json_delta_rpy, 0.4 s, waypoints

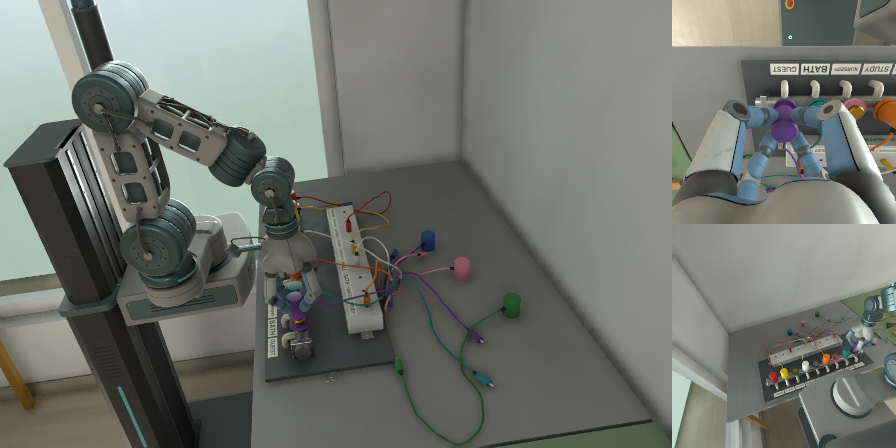R 265 -207 117, 1 -1 -100, 73 68 0, 28, tips 0 -24 156, 24 0 157, 0 23 157, -23 0 157. Base. Camera 291 -1046 782, 7 85 -52, 98 -14 -10

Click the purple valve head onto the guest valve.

{"arm": {"position": {"x": 0.4, "y": 0.1, "z": -25.3}, "grip": 0.08, "thumb": {"thumb_x": 0.0, "thumb_y": 29.6, "thumb_z": -17.0}, "index": {"index_x": -44.0, "index_y": 0.0, "index_z": -33.5}, "middle": {"middle_x": 0.0, "middle_y": -46.0, "middle_z": -36.5}, "ring": {"ring_x": 45.1, "ring_y": 0.0, "ring_z": -35.5}}}
